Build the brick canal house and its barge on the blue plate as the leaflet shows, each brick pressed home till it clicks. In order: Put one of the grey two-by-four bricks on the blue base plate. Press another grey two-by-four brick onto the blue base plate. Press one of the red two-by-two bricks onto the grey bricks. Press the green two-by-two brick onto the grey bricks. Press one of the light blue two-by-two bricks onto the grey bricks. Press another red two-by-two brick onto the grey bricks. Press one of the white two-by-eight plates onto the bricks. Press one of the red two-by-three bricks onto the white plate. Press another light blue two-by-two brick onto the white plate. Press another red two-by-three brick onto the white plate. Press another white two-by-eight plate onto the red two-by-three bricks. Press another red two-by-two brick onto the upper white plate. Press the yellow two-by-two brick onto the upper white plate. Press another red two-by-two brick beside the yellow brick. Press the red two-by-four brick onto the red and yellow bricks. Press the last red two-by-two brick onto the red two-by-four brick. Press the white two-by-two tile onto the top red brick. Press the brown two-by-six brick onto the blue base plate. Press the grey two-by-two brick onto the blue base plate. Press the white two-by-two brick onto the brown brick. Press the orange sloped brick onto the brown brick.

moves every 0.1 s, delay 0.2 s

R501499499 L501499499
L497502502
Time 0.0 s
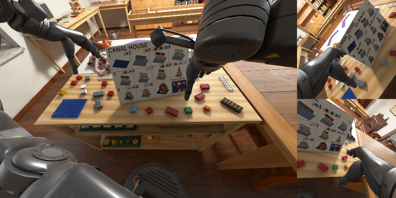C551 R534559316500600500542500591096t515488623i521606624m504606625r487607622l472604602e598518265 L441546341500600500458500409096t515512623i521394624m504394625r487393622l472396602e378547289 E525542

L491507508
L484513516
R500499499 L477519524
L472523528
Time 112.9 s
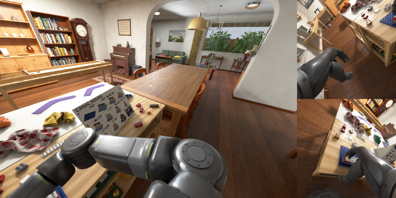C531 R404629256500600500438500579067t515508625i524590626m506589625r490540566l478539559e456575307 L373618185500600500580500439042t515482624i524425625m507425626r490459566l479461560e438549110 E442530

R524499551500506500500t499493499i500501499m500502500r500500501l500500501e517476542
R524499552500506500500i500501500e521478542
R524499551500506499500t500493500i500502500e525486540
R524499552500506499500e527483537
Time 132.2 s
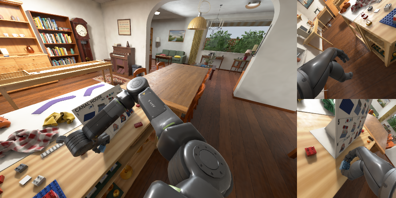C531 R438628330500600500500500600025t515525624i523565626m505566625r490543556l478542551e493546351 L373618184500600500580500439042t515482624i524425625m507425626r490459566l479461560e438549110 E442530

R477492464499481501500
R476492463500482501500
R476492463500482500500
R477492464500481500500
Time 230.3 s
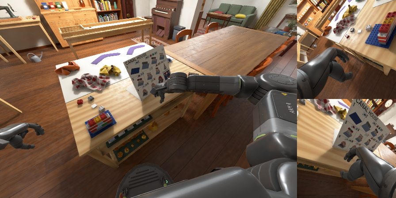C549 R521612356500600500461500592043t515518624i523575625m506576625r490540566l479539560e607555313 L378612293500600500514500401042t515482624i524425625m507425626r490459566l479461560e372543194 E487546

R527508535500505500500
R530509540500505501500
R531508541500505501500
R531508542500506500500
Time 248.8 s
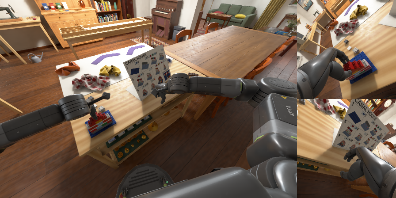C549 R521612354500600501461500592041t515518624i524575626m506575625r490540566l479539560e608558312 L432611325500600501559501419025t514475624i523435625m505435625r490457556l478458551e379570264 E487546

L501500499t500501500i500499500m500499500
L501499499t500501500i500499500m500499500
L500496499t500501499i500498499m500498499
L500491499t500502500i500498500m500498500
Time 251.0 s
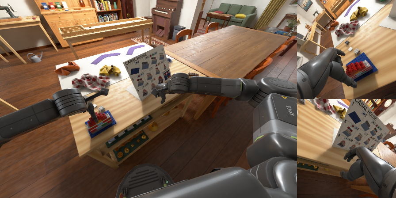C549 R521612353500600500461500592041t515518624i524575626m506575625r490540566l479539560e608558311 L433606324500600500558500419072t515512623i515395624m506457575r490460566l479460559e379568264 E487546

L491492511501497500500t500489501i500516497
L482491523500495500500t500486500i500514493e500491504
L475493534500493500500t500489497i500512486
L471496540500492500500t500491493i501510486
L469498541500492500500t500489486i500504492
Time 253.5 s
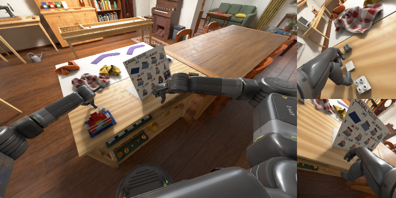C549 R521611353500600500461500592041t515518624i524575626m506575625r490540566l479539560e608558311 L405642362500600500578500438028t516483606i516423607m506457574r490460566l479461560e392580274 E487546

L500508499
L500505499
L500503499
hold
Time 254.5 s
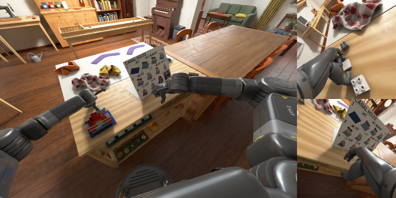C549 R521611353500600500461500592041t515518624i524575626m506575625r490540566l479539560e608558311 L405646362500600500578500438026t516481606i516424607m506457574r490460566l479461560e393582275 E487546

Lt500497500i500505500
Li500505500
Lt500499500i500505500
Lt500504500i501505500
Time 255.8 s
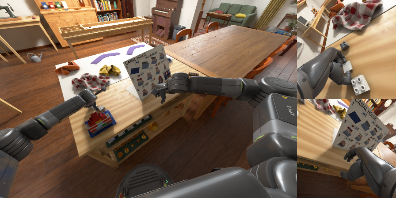C549 R521611353500600500461500592041t515518624i524575626m506575625r490540566l479539560e608558311 L405646362500600500578500438019t516480606i518437607m506457574r490460566l478461560e393582275 E487546

Li501504499m500500497r500500497l501500497
Lm500500497r500500497
Lm500500497r500500497l500500498
L499499500m500500497r500500497l500500498
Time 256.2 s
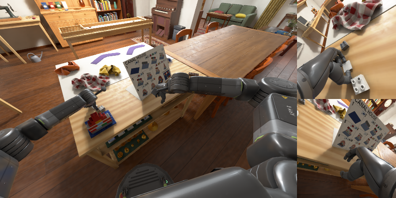C549 R521611353500600500461500592041t515518624i524575626m506575625r490540566l479539560e608558311 L405646362500600500578500438017t517479607i518436608m506457570r490460562l479461556e393582275 E487546

L499490500
L500479498m500500497r500499498l500499498
L505466492500501499500e489484496
L511460484500502499500e485482492
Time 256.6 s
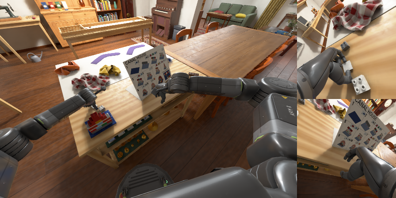C549 R521611353500600500461500592041t515518624i524575626m506575625r490540566l479539560e608558311 L405642361500600500578500438017t517478607i518436608m506457567r490460559l479460554e392580274 E487546

L516458475501503498500m500499499r500499499l500499499e483484488
L520463469500505497500e483488485
L522464467500506497500e484488484
L523467465500506497500r499499499e486489485
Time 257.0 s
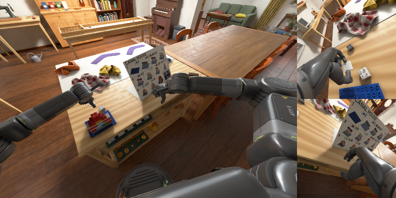C549 R521611353500600500461500592041t515518624i524575626m506575625r490540566l479539560e608558311 L413624351503600501574498433018t517478607i518436608m506456565r490459558l478459552e385574269 E487546

L523468465500505497500e488489487
L524468465500505497500
L525468464500506497500
L524472464500506497500
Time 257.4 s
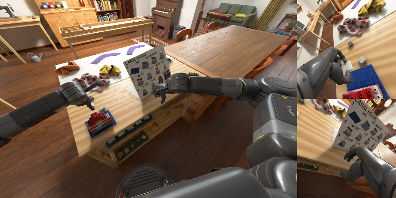C549 R521611353500600500461500592041t515518624i524575626m506575625r490540566l479539560e608558311 L422612338507600502570496428018t517478607i518436608m506456565r490458557l478459552e379569264 E487546

L521482468500505497500
L517494474499504497500
L511504485499503498500
L504509494
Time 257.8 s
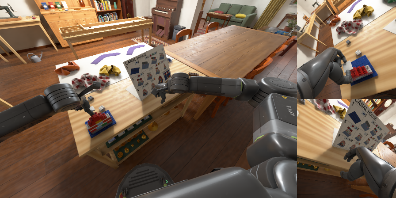C549 R521611353500600500461500592041t515518624i524575626m506575625r490540566l479539560e608558311 L430605325511599501564494423018t517478607i518436608m506456565r490458557l478459552e377568260 E487546

L501508499
L500504500
L500501500
L500500499
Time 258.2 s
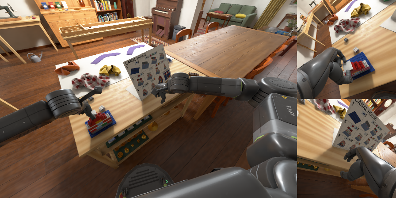C549 R521611353500600500461500592041t515518624i524575626m506575625r490540566l479539560e608558311 L432608324511599501563493422018t517478607i518436608m506456565r490458557l478459552e377569259 E487546

hold
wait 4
L500501500500499501500
L500503500501499502500
L501503499
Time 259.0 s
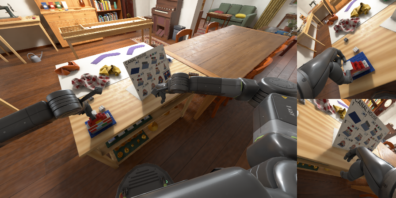C549 R521611353500600500461500592041t515518624i524575626m506575625r490540566l479539560e608558311 L431609324510599501563494423018t517478607i518436608m506456565r490458557l478459552e377569260 E487546

L501503499500500501500e500498501
L500503499
L500503500
L500503499
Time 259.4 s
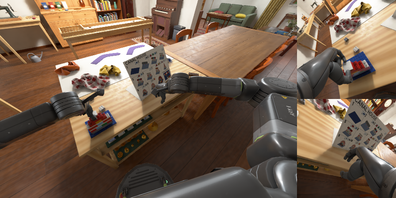C549 R521611353500600500461500592041t515518624i524575626m506575625r490540566l479539560e608558311 L432611324509600501564495423018t517478607i518436608m506456565r490458557l478459552e377570260 E487546

L500503499
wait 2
L500502499t500499500
L500501499i500502499
L500500499t500501500i500499500
L500498499t500502500
L500493499t500503500i500498500
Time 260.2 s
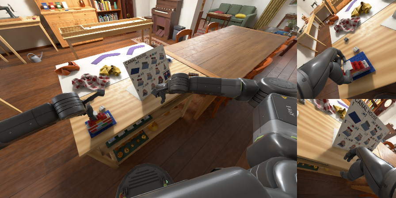C549 R521611353500600500461500592041t515518624i524575626m506575625r490540566l479539560e608558311 L432611324509600501564495423018t517478606i518435608m506456565r490458557l478459552e377570260 E487546

L500487499t500503500i500497500
L500481499t498507504i498488500m500501504r500502503l500501502
L500479499t499505502m500500506r500501506l501503503
L500486499t500501500i499493499m500501507l501502505
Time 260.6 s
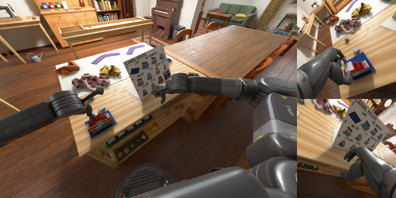C549 R521611353500600500461500592041t515518624i524575626m506575625r490540566l479539560e608558311 L432607324509600501564495423025t516483607i518430608m506456566r490459558l478459553e378568261 E487546

Lt501498498m500500505r500501503
Lm500500503r500500502l500500503
L500499499m500500502r500500502
hold
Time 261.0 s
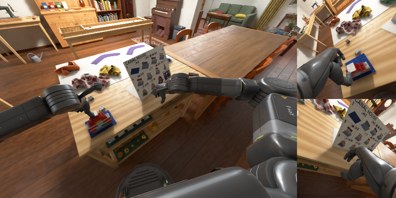C549 R521611353500600500461500592041t515518624i524575626m506575625r490540566l479539560e608558311 L432603324509600501564495423029t517484607i516423607m506457574r490460564l478461558e378567262 E487546

Lt500501504i500497506m500500505
Lt501508512i501488514m499495522r500500501
Lt500518516i504478516m499472544l501500501
Lt497525511i506478509m500448543
Lt499519504i505489503m501445526r500500501
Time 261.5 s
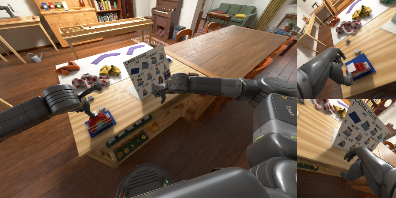C549 R521611353500600500461500592041t515518624i524575626m506575625r490540566l479539560e608558311 L432603324509600501564495423047t517492619i517409622m505451600r490460565l478461559e377567262 E487546

Lt499511500i504497501m501466506
Li502497500m501484500
hold
L501499498t500497501i500504500m500504500
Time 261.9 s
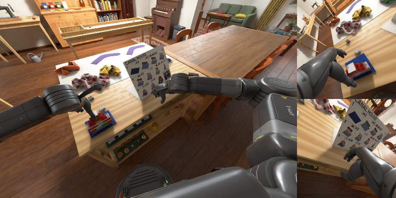C549 R521611353500600500461500592041t515518624i524575626m506575625r490540566l479539560e608558311 L432603324509600501564495423096t515512623i524396625m506397625r490460566l479461559e377567262 E487546

L504500495500500501500t500491501i500511501m500512500
L508500491500501502500i500511500m500512500
L510500488500501503500t500494500i500505500m500505500
L511500487500501504500t500495500i500502500m500502500
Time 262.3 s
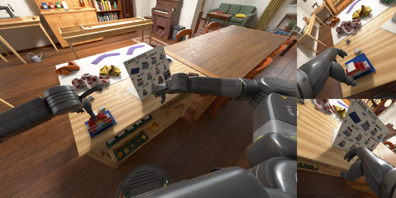C549 R521611353500600500461500592041t515518624i524575626m506575625r490540566l479539560e608558311 L434603322507600501563496423082t515503624i523406625m506406625r490460566l479461559e378567262 E487546

L511501487500501503500t500496501i500503500m500503500e504494509
L510501488500501503500t500489501i500507500m500507500r500500498l500499498e503487509
L510500488499501503500t500496500i500501500m500501500r500500499l500499500e503486510
L509500489499501503500t500501499i500498500m500498500r500500501l500500501e504487510
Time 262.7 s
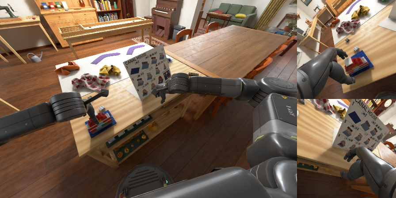C549 R521611353500600500461500592041t515518624i524575626m506575625r490540566l479539560e608558311 L437604317503600501562499422073t515498625i523410625m506410625r490460566l479461559e380565266 E487546

L506502493r500500501e503490507
L502504497e501493503
L500509499498500499500t500501500e499494500
L499513499497500497500e499498497
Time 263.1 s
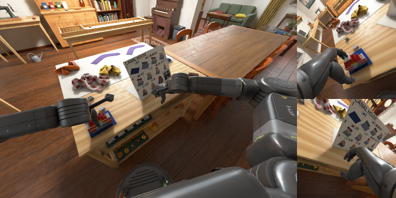C549 R521611353500600500461500592041t515518624i524575626m506575625r490540566l479539560e608558311 L440605315500600500562500421075t515499624i523408625m506408625r490460566l479461560e381561269 E487546

L499515498496500497500
L499518498495501497500
L499519499494501497500m501499502
L499520498493500496500i501500501m501499503
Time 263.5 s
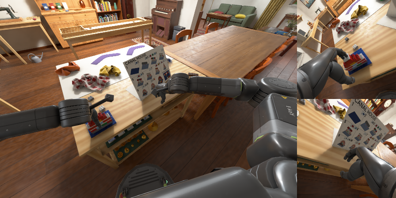C549 R521611354500600501461499592041t515518624i524575626m506575625r490540566l479539560e607558312 L439606316501600501562501421076t515499624i523408625m506408623r490460566l479461560e380559270 E487546

hold
L499519498
L500513498494501498500m501499503
L500505497496501499500
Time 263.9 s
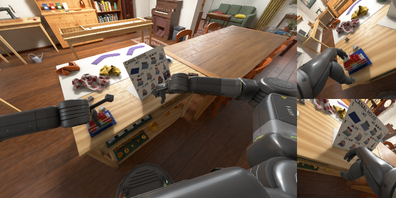C549 R521611354500600501461499592041t515518624i524575626m506575625r490540566l479539560e607558312 L439606316500600502562501422076t515499624i523408625m506408624r490460566l479461560e380560270 E487546

L500498498497501499500i501500500m501499503
L499492500498500499500m501499503e498489500
L499492500i499500500e497489499
Li499500500m500501499e499494499
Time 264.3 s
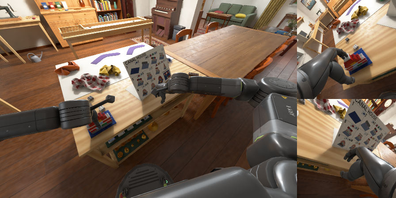C549 R521611353500600500461500592041t515518624i524575626m506575625r490540566l479539560e608558311 L440604314499600501562502421077t515499624i524408626m507406627r490460566l479461560e381557269 E487546

Lm499501498
hold
hold
hold
L500500500
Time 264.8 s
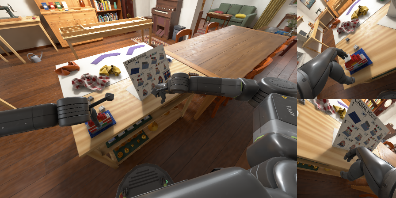C549 R521611353500600500461500592041t515518624i524575626m506575625r490540566l479539560e608558311 L440603314500600500562500422077t515499624i523408626m506407626r490460566l479461560e381556269 E487546

hold
L499500499
hold
hold
hold
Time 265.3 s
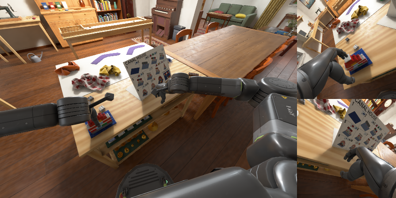C549 R521611353500600500461500592041t515518624i524575626m506575625r490540566l479539560e608558311 L439604315500600500562500422077t515499624i523408626m506407626r490460566l479461560e380556269 E487546

L500503499
L500506499
L500505498
L500502497
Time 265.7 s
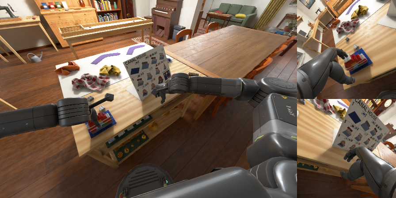C549 R521611353500600500461500592041t515518624i524575626m506575625r490540566l479539560e608558311 L439605315500600500562500421077t515499624i523408626m506407626r490460566l479461560e380557269 E487546

hold
L500501499m500501500
Lm500502500
L498501499
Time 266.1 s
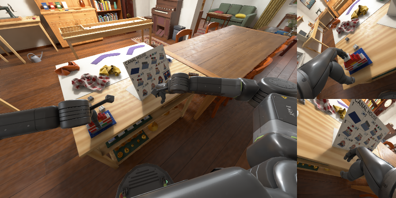C549 R521611353500600500461500592041t515518624i524575626m506575625r490540566l479539560e608558311 L439605314499600501562501421077t515499624i523408626m506406625r490460566l479461560e380557269 E487546

L499501499
L500502499499500499500
L500507499498500498500
L500513499496500497500m500501501
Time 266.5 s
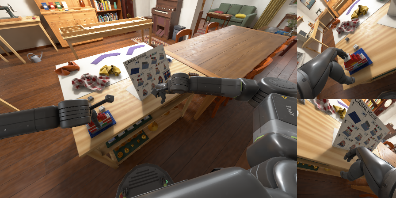C549 R521611353500600500461500592041t515518624i524575626m506575625r490540566l479539560e608558311 L439605315500600501562501421076t515499624i523408626m506408624r490460566l479461560e380558269 E487546

L500517498495500496500
L500520498494500496500i501500500m500501502
L500522498493501496500
L500523498492501496500m501502503
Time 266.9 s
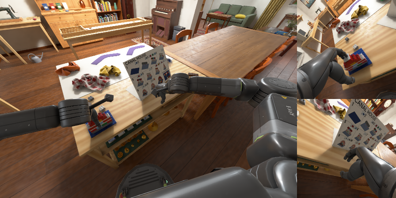C549 R521611354500600501461499592041t515518624i524575626m506575625r490540566l479539560e607558312 L439606316501600502562501422077t515499624i523407625m506407624r490460566l479461560e379558270 E487546

hold
L498501502500500500500t500499500i502501500
Lm501502504
hold
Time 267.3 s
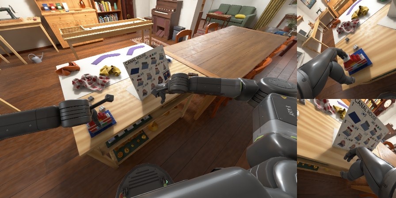C549 R521612354500600500461500592041t515518624i524575626m506575625r490540566l479539560e607558312 L439605316498600505562505422075t515498624i524408625m506408626r490460566l479461560e380558270 E487546

Li499500500m501500500
Lm501498500
L500502499
L500500499498500498500m500499500
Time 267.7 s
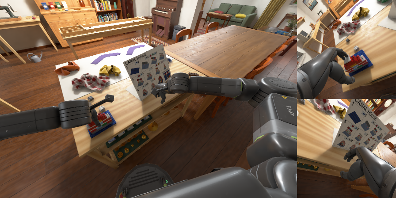C549 R521611353500600500461500592041t515518624i524575626m506575625r490540566l479539560e608558311 L439605316499600503562503422074t515498624i524409625m507409626r490460566l479461560e380558269 E487546

hold
L499499499
L499495499
L500492499
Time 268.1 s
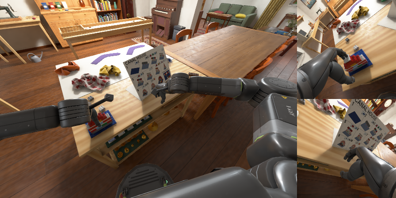C549 R521611353500600500461500592041t515518624i524575626m506575625r490540566l479539560e608558311 L439605316500600502562501422075t515498624i523409625m507408625r490460566l479461560e380558268 E487546

L500492499
hold
hold
hold
